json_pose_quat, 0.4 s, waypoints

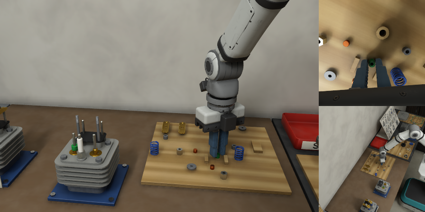R 568 227 29, 1 -1 -100, 50 -86 2, 13. Base. Camera -137 285 450, 91 12 -40, 13 -99 0
{"arm": {"position": [0.568, 0.227, 0.029], "rotation": [0.007, 0.965, 0.261, 0.001], "gripper": 0.013}, "base": [0.000, 0.000, 0.000]}

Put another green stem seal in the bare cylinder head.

{"arm": {"position": [0.568, 0.228, 0.028], "rotation": [0.003, 0.965, 0.261, 0.001], "gripper": 0.020}}
